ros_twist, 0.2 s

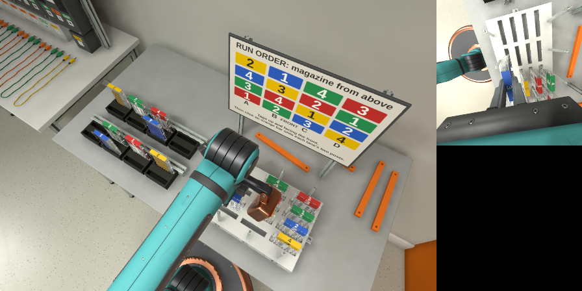R 337 8 240, 0 1 -100, 100 7 0, 13. Base. Camera 154 -116 905, 37 31 -88, 59 -81 -3

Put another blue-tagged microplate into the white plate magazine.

twist: {linear: {x: 0.008, y: -0.188, z: -0.097}, angular: {x: 0.00, y: 0.00, z: 0.00}}
gripper: {position: 0.000}
cmd_vel: {linear: {x: 0.000, y: 0.000}, angular: {z: 0.00}}
